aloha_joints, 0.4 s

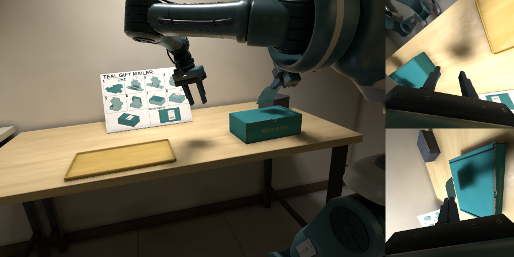R joints 98 9 -109 114 42 -85 23, 468 30 199, 76 4 -65, -65 -2 -76, 0. L joints 106 62 -116 91 111 -72 -20, 482 331 175, 1 -26 -97, 67 72 -18, 45. Torso joints 403. Base. Camera -390 519 380, 93 -17 -33, -21 -97 -8
[1.852, 1.089, -2.027, 1.584, 1.941, -1.248, -0.343, 0.41, 1.712, 0.153, -1.907, 1.987, 0.725, -1.485, 0.393, 0.00, 0.403, 0.000, 0.000, 0.000]

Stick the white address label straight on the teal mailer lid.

[1.852, 1.090, -2.027, 1.585, 1.941, -1.248, -0.343, 0.41, 1.662, 0.141, -1.948, 1.962, 0.663, -1.467, 0.416, 0.00, 0.403, 0.000, 0.000, 0.000]
